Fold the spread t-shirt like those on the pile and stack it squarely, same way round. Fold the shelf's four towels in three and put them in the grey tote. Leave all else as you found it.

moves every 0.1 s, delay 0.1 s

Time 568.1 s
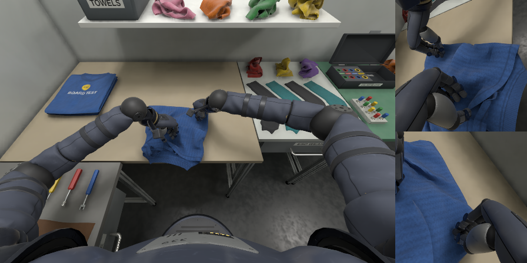C555 R505642368500600500453500588000t515545623i523550625m504549624r487551622l472553609e587578309 L472638338488599491422485439020t515471624i521436626m504436625r488435622l473433609e395600283 E500554

R500511499t502513494i497491496m501495498l500496500 L499505499
R500509499t504526487i498483492m501492496e498500501 L499504499
R500506500t505530484i498480491m501491495e498499501
L500501499
R500502500
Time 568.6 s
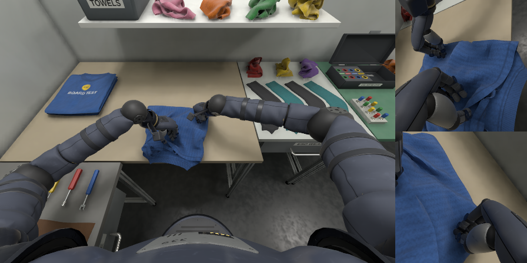C555 R505647368500600500453500588000t513546622i520551626m503548624r487547622l472549609e586580309 L471640338488599491422485439020t515471624i521436626m504436625r488435622l473433609e394601282 E500554

Rt506527485
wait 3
L498500500
L495500498
L491500496
L488501495
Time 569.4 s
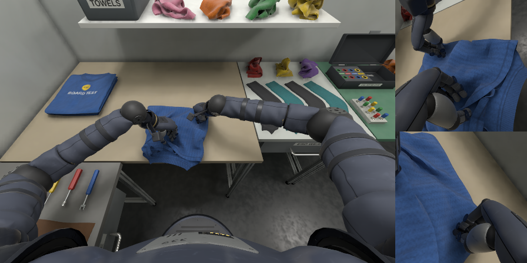C555 R505647368500600500453500588000t513547622i521550625m502547624r487547622l472549609e586580309 L471640338488599491422485439020t515471624i521436626m504436625r488435622l473433609e393601281 E500554

L486501493
L485501492
L484501492
L484501491
L485502491
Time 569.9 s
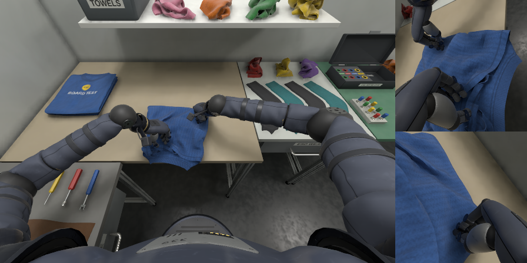C555 R505647368500600500453500588000t513547622i521550625m502547624r487547622l472549609e586580309 L463640334488599491422485439020t515471624i521436626m504436625r488435622l473433609e387598276 E500554

L485502491
L485502490
L485503489
L486503488
L487503488
